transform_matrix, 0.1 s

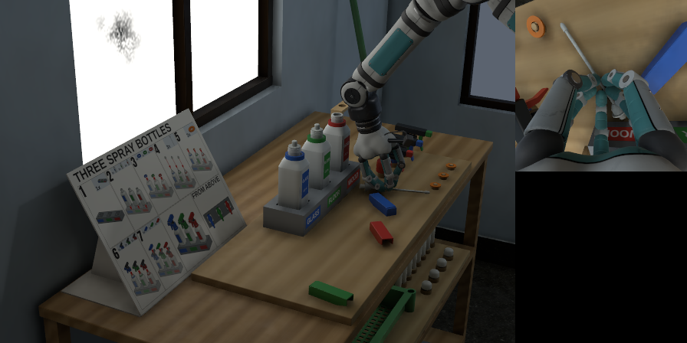R 549 -158 42, -29 -13 -95, 87 39 -31, 14, tips 0 -15 147, 14 -5 146, 9 12 146, -9 12 146, -15 -4 147. Base. Camera -51 1645 882, 43 -81 -40, -88 -47 1
matrix: -0.410 0.866 -0.285 0.549 0.912 0.389 -0.132 -0.158 -0.003 -0.314 -0.949 0.042; gripper: 0.014; thumb: 0.000 -0.015 0.147; index: 0.014 -0.005 0.146; middle: 0.009 0.012 0.146; ring: -0.009 0.012 0.146; little: -0.015 -0.004 0.147
base: 0.000 0.000 0.000

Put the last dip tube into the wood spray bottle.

matrix: -0.411 0.866 -0.285 0.531 0.912 0.389 -0.132 -0.162 -0.003 -0.314 -0.949 0.041; index: 0.015 -0.005 0.147; middle: 0.008 0.012 0.146; ring: -0.008 0.012 0.146
